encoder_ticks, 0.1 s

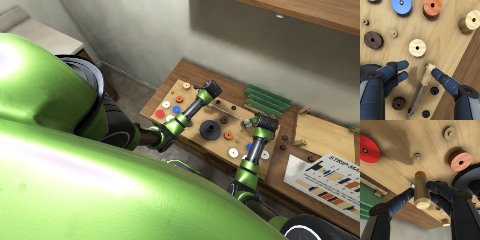R joints -2 4 98 -9 -59 -138, 587 -177 124, 18 29 -94, -86 51 0, 20, tips 0 -17 145, 12 20 146, -12 20 146. L joints -16 12 93 -29 -71 -150, 590 147 147, 2 16 -99, 96 27 6, 42, tips 0 30 145, 12 -29 146, -12 -29 146. Torso joints 739. Base. Camera 85 29 912, 35 20 -91, 50 -87 0
2023,2091,3168,1945,1377,478,20,0,-17,145,12,20,146,-12,20,146,1861,2182,3109,1715,1237,346,42,0,30,145,12,-29,146,-12,-29,146,739,0,0,2048

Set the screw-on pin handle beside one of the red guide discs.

2136,2091,3165,2018,1388,375,6,0,-10,142,12,14,144,-12,14,144,1802,2265,2945,1658,1278,306,42,0,30,145,12,-29,146,-12,-29,146,739,0,0,2048
